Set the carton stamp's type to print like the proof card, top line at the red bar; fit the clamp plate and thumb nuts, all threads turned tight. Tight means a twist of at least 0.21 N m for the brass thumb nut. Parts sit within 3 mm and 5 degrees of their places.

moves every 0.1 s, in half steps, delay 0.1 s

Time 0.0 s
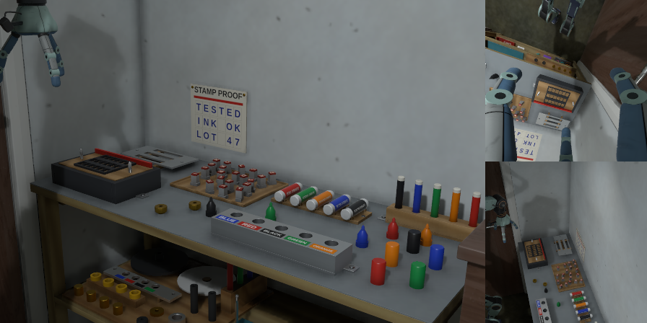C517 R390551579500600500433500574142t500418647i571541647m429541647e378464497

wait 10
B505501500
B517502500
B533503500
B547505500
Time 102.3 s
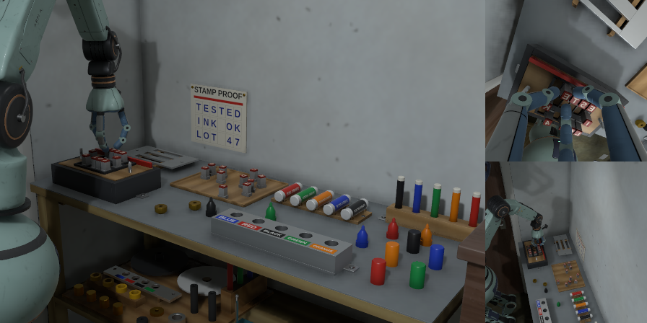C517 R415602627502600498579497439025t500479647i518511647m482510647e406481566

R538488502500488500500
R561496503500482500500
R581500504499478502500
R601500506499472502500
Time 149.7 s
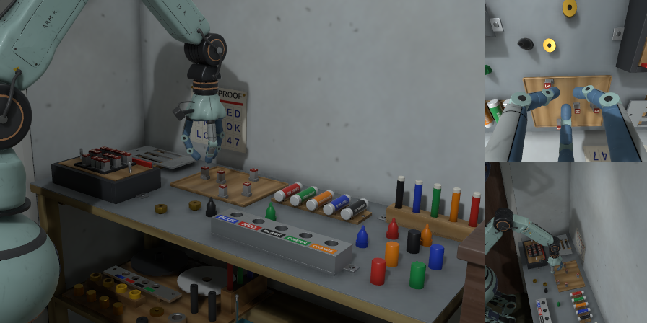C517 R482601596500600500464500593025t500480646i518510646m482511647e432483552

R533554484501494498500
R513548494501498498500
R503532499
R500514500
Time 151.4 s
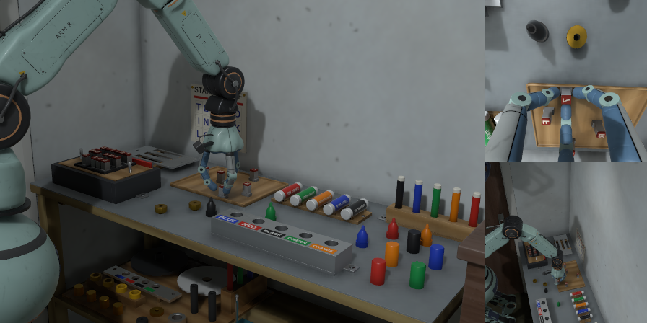C517 R490618592500600500458500591025t500480646i518510646m482511647e442493556

Rt500504500i497498500m504497500
Rt500504500i496498500m504498500
Rt500502500i496498500m504498500
Rt500501500i499499500m501499500
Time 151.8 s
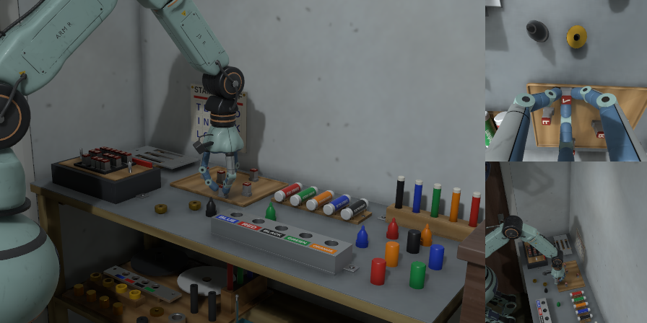C517 R490618592500600500458500591016t500484647i515509647m487508647e442493556

Rt500505498i494496497m506497497
Rt500509495i489493493m511494493
Rt500511494i487492492m513492492
hold
Rt500506497i492495495m508496496
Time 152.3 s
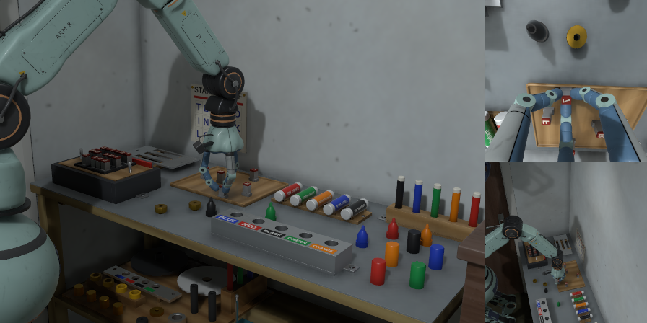C517 R490618592500600500458500591014t500485646i514508646m488507646e442493556

hold
hold
R488474505500494500500
R473446507498486499500
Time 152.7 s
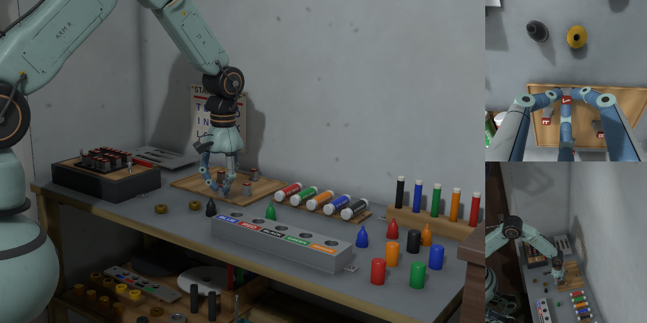C517 R490618592500600500458500591014t500485646i514508646m488507646e442493556

R451420513498476499500
R430408519498466499500
R410426526498454499500t500507497i491494496
R394456530497446498500t500508497i490493495m510495495
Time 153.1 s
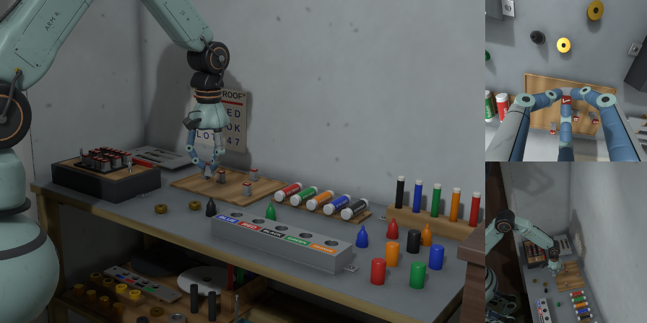C517 R480602595501600499443501582014t500485646i514508646m488507646e430483552

R381480532496440500500t500509496i488492494m511494494
R373494534495436501500t500510495i488492493
R364500538495432501500m512494494
R364502538496432500500
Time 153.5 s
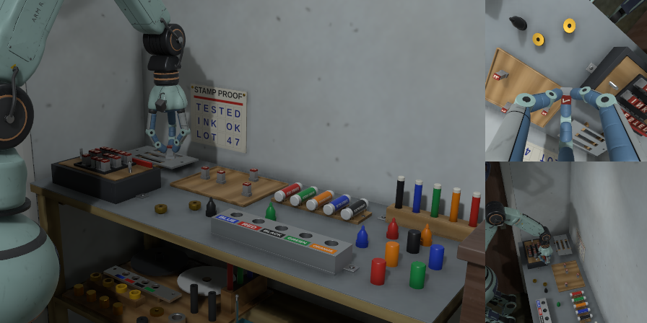C517 R454596602503600497413504549014t500485646i514508646m488507646e417475550

R366500537495432501500i488491493
R369500536493434503500
R377502534495438501500
R389502530495444501500
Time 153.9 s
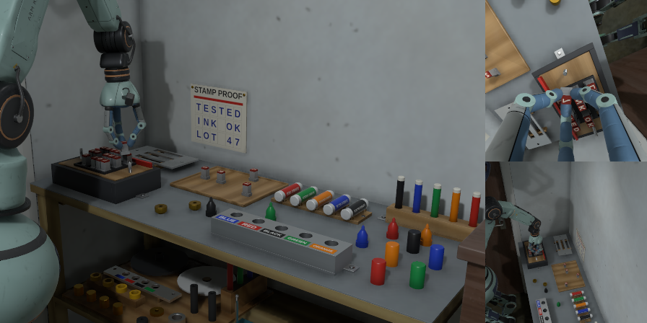C517 R425596610506600495400506500013t500485646i514508646m488507646e408474552

R403502526493452503500
R422502521496462502500
R447504515498474503500
R469508509498484503500t500506497i492494495m507497496
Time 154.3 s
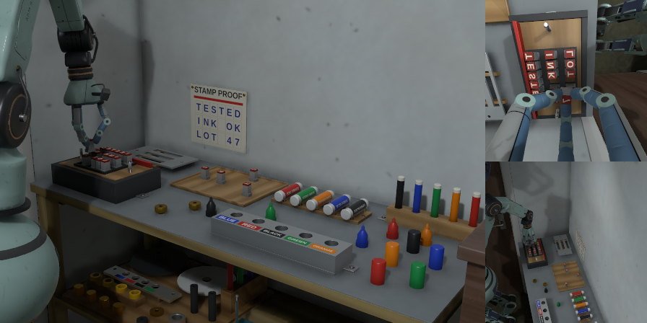C517 R405596615508599493407505465013t500485646i514508646m488507646e401475556

R486518503499492502500
R497528501
R500528500
R500524500
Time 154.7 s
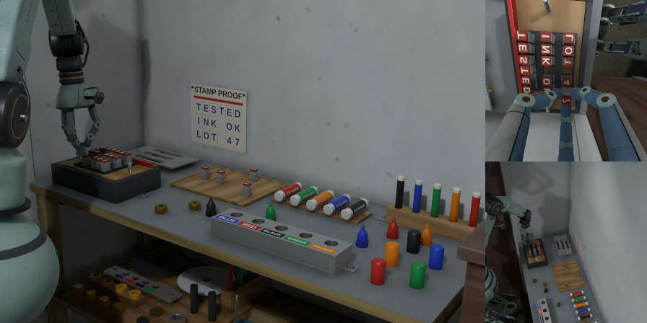C517 R400600616508599493410504457014t500485646i514508646m488507646e400476560

hold
R500504500
hold
hold
R502500501502502501500
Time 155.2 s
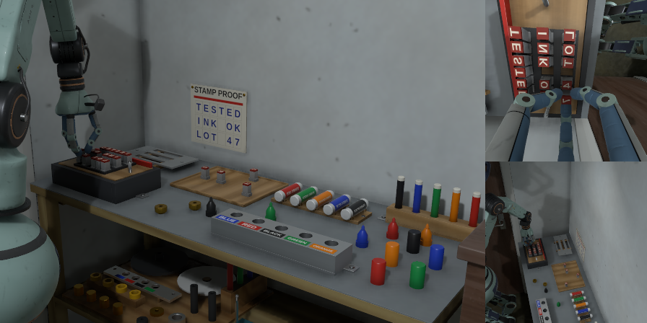C517 R400603616508599493410504457014t500485646i514508646m488507646e400477562

R503500499506506501500
R501502498506506501500
R499506497504502500500
R500508500
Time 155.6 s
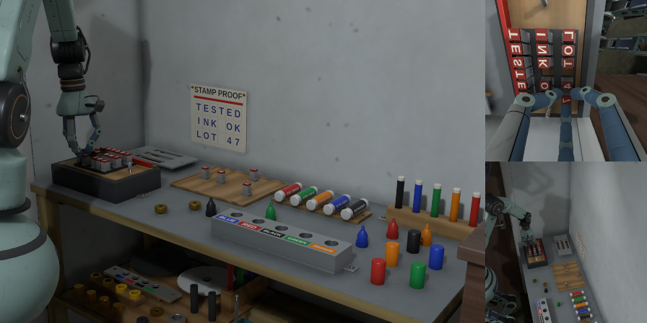C517 R400603616507600496408504460014t500485646i514508646m488507646e400477561

R500508500
R500506500
R500506500
R500506500
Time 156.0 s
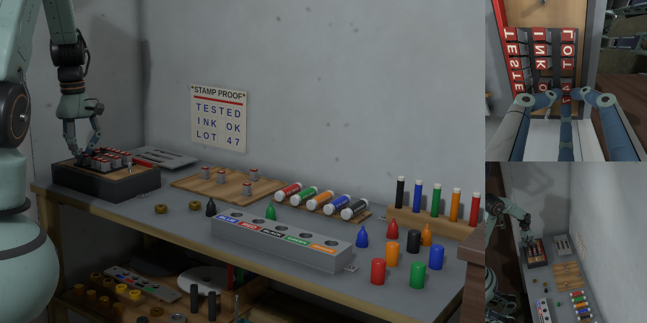C517 R400605616507600497408505460014t500485646i514508646m488507646e400477561

hold
hold
hold
Rt500503499i496497498m503498499
Rt500500499i499500500m501500500
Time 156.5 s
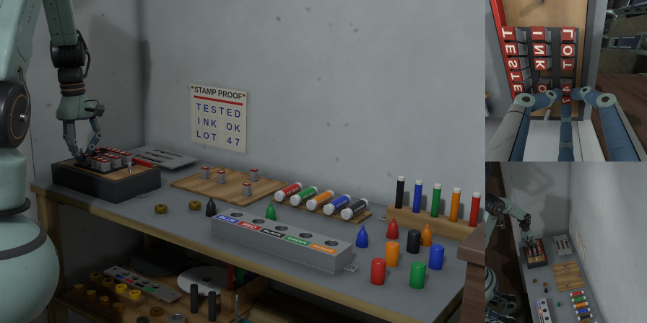C517 R400606616507600497408505460014t500485646i514508646m488507646e400478562

Rt500498500i502501500m498501500
Rt500497500i503502500m497502500
hold
hold
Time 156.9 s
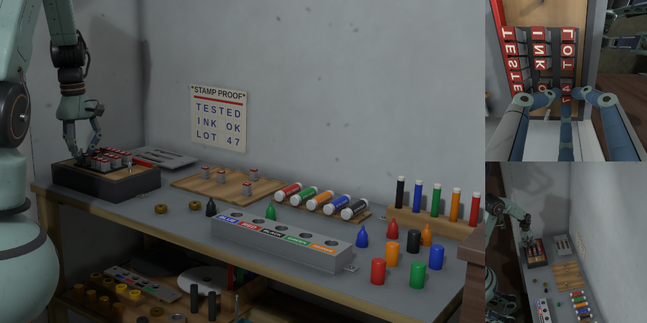C517 R400606616507600497408505460019t500482646i516509646m486508646e400478562

Rt500498500m497501500
Rm497501500
hold
Ri500500501m499501501
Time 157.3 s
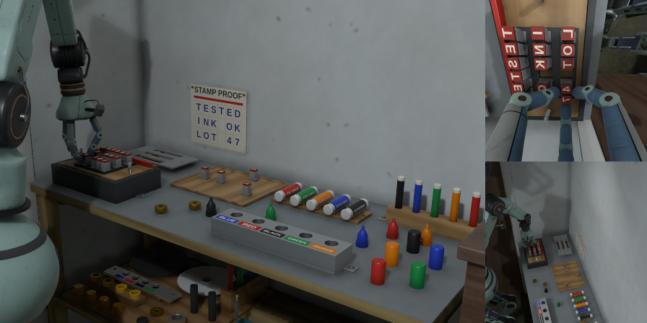C517 R400606616507600497408505460024t500480646i518510646m483509646e400478562

R500494500
R500486500
R502478501500502500500
R505474503500508500500
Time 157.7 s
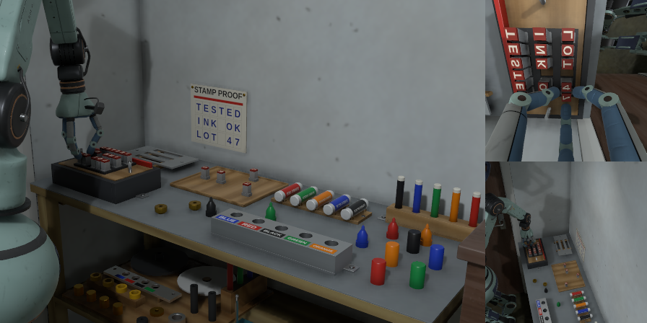C517 R400604616507600497408505460025t500480646i518510647m482510647e400477561

R509478508502518501500t500488501i510506500m490506500
R517490515503528499500t500476501i521512500m479512500
R524498521503542499500t500467501i529517500m471517500
R530500527503556499500t500463499i533519499m467519499
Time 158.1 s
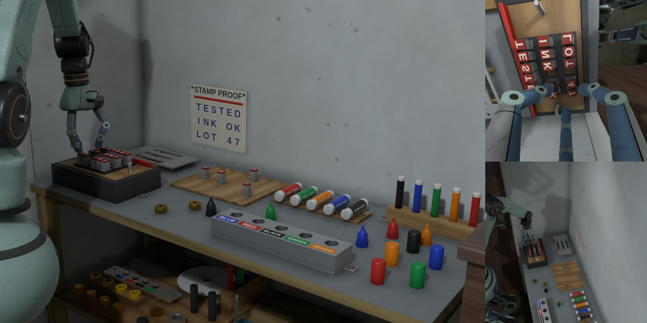C517 R403600618506600497403505476055t500463647i530518647m470517647e401476559

R536500533504568500500t500468499i531518499m469518499
R541500536505576499500
R546500539505584499500t500489499
R549500543505588499500t500494500
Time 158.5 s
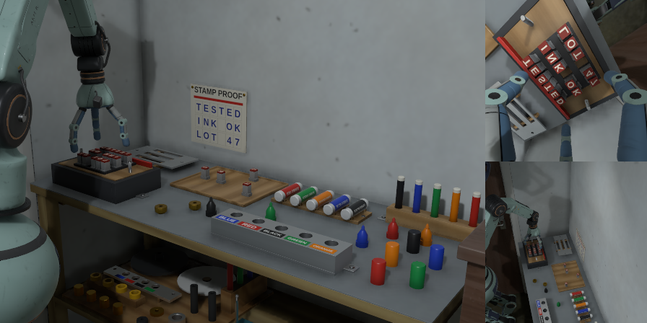C517 R411600626505600497405506530132t500427647i564537647m436537647e404479563

R552502545505594499500
R555502549505600499500t500499500
R556500550506604501500t500501500
R556500550506604501500
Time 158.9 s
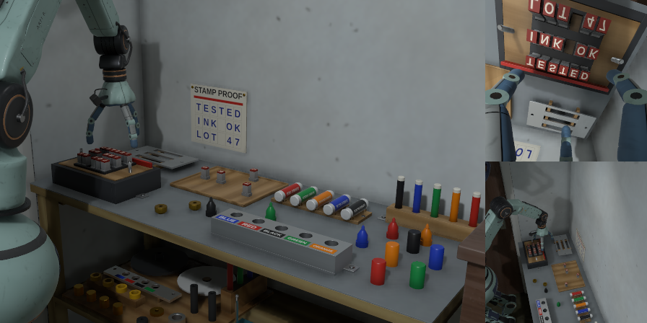C517 R423600636503600498449504586137t500422647i566538647m434538647e408484569

R556500547504602500500
R556500547503602499500
R554500546503600499500
R551502544504594500500
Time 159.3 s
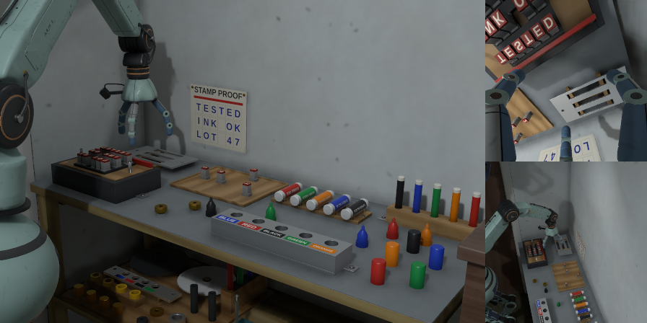C517 R435600646501600498523501597137t500423647i566538647m434538647e414491575

R547502542504588500500
R543500537502578501500
R538506534502570501500
R532520528502560501500
